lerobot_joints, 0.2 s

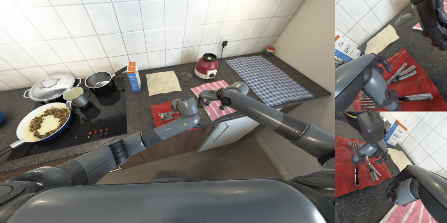R joints 18 67 -35 114 69 -43 -7, 546 -226 972, 6 6 -100, 70 71 8, 0, tips 16 43 123, 24 53 125, 6 52 125, -13 51 121. L joints 34 2 -60 83 -7 -92 85, 531 -87 929, 0 0 -100, -95 -30 0, 29, tips 17 -16 108, 27 -78 109, 6 -44 75, -13 -40 67. Torso joints 776. Base. Head -2 55. Camera 122 -3 1520, 57 -2 -82, -3 -100 0
{"right_j1.pos": 17.9, "right_j2.pos": 66.9, "right_j3.pos": -34.8, "right_j4.pos": 114.0, "right_j5.pos": 68.9, "right_j6.pos": -43.1, "right_j7.pos": -7.4, "right_grip.pos": 0, "right_thumb_x.pos": 15.6, "right_thumb_y.pos": 42.8, "right_thumb_z.pos": 122.9, "right_index_x.pos": 24.0, "right_index_y.pos": 53.3, "right_index_z.pos": 124.7, "right_middle_x.pos": 5.6, "right_middle_y.pos": 52.0, "right_middle_z.pos": 125.1, "right_ring_x.pos": -13.0, "right_ring_y.pos": 51.3, "right_ring_z.pos": 120.9, "left_j1.pos": 33.6, "left_j2.pos": 2.3, "left_j3.pos": -60.3, "left_j4.pos": 82.6, "left_j5.pos": -7.0, "left_j6.pos": -91.6, "left_j7.pos": 84.7, "left_grip.pos": 30, "left_thumb_x.pos": 17.5, "left_thumb_y.pos": -15.6, "left_thumb_z.pos": 107.6, "left_index_x.pos": 26.8, "left_index_y.pos": -78.0, "left_index_z.pos": 108.9, "left_middle_x.pos": 5.6, "left_middle_y.pos": -43.8, "left_middle_z.pos": 75.3, "left_ring_x.pos": -13.1, "left_ring_y.pos": -40.0, "left_ring_z.pos": 66.6, "t1.pos": 776.2, "forward.pos": 0.0, "left.pos": 0.0, "turn_left.pos": 0.0, "pan.pos": -1.9, "tilt.pos": 55.1}

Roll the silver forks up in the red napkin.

{"right_j1.pos": 17.9, "right_j2.pos": 66.9, "right_j3.pos": -34.8, "right_j4.pos": 113.9, "right_j5.pos": 69.0, "right_j6.pos": -43.1, "right_j7.pos": -7.6, "right_grip.pos": 0, "right_thumb_x.pos": 15.7, "right_thumb_y.pos": 44.1, "right_thumb_z.pos": 122.3, "right_index_x.pos": 24.1, "right_index_y.pos": 50.5, "right_index_z.pos": 123.7, "right_middle_x.pos": 5.6, "right_middle_y.pos": 50.0, "right_middle_z.pos": 124.1, "right_ring_x.pos": -12.6, "right_ring_y.pos": 51.4, "right_ring_z.pos": 120.9, "left_j1.pos": 33.7, "left_j2.pos": 2.3, "left_j3.pos": -60.3, "left_j4.pos": 82.6, "left_j5.pos": -6.9, "left_j6.pos": -91.5, "left_j7.pos": 84.6, "left_grip.pos": 30, "left_thumb_x.pos": 17.6, "left_thumb_y.pos": -15.2, "left_thumb_z.pos": 107.3, "left_index_x.pos": 27.5, "left_index_y.pos": -78.0, "left_index_z.pos": 108.9, "left_middle_x.pos": 5.6, "left_middle_y.pos": -43.8, "left_middle_z.pos": 75.5, "left_ring_x.pos": -13.3, "left_ring_y.pos": -40.2, "left_ring_z.pos": 66.3, "t1.pos": 776.2, "forward.pos": -0.1, "left.pos": 0.0, "turn_left.pos": 0.0, "pan.pos": -1.9, "tilt.pos": 55.1}
